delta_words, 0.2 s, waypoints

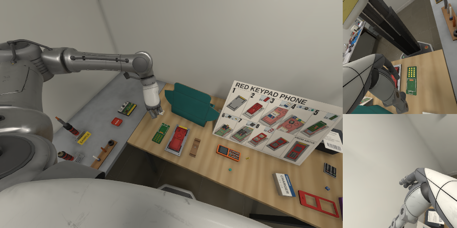R 578 124 192, 23 23 95, 97 3 -24, 104, tips 9 -10 133, 25 112 135, 7 113 135, -11 113 131. L -82 508 390, 13 97 19, -17 -17 97, 21, tips 15 -25 122, 17 -76 123, 7 -47 81, -11 -44 72. Base. Head 15 54. Camera 1450, 0 81 59, 100 0 0

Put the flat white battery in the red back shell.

R right 0 tipaway 0 L left 9 up 2 away 14 tipaway 1 cw 10 tipleft 3 open 1t500500500i500500500m500500500r500500500 B500500500 E500500
